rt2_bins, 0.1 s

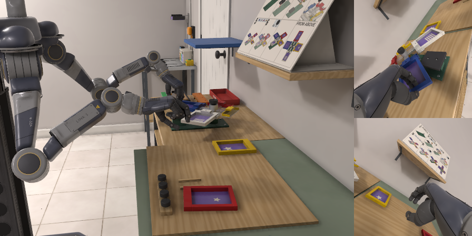R 560 -238 156, 64 -4 -77, 77 -6 64, 27, tips 15 26 124, 24 68 125, 6 68 126, -10 40 66, -21 40 59. L 613 282 82, 3 -5 -100, -80 60 -5, 8, tips 14 -33 125, 24 -55 125, 7 -55 125, -10 -43 56, -22 -42 51. Base. Camera 395 -1306 517, 13 94 -31, 99 -15 -2

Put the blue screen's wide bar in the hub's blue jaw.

0 128 128 128 128 128 128 183 128 128 128 128 128 128 128 128 128 128 128 128 128 128 128 123 119 128 127 128 141 255 128 128 128 128 128 128 128 128 128 128 128 128 128 128 128 128 128 128
